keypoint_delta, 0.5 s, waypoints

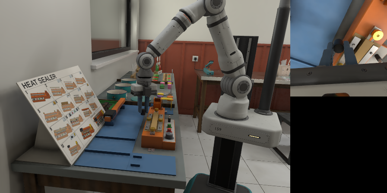R 1 315 901, -1 100 0, 91 1 41, 20. Base. Camera 1201, 1 27 96, 100 -3 0

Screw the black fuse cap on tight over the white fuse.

R562488493529501498475500500 B500500500
